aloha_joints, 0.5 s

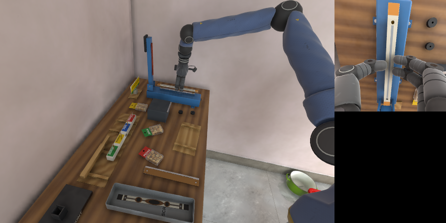R joints 19 120 -43 92 -68 27 14, 381 -950 95, 0 -1 -100, 38 92 -1, 11, tips 0 -19 159, 15 15 160, -15 15 160. Torso joints 513. Base. Camera 683 -2 679, -19 -76 -62, -98 18 7
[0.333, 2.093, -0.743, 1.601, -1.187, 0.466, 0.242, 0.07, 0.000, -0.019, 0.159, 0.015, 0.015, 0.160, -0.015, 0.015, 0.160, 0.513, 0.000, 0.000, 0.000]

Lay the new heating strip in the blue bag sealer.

[0.337, 2.084, -0.754, 1.605, -1.179, 0.455, 0.253, 0.00, 0.000, -0.016, 0.157, 0.015, 0.013, 0.159, -0.015, 0.013, 0.159, 0.513, 0.000, 0.000, 0.000]
